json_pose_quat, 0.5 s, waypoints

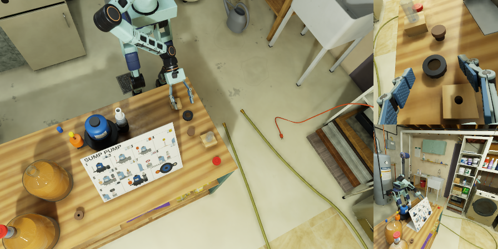R 580 -8 77, 80 0 -60, 0 -100 0, 84. Base. Camera 1186 -387 1388, -34 24 -91, 42 90 8
{"arm": {"position": [0.580, -0.008, 0.077], "rotation": [0.002, -0.895, -0.002, -0.446], "gripper": 0.084}, "base": [0.000, 0.000, 0.000]}

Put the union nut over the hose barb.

{"arm": {"position": [0.624, 0.001, 0.027], "rotation": [0.004, -0.895, -0.005, -0.446], "gripper": 0.074}}
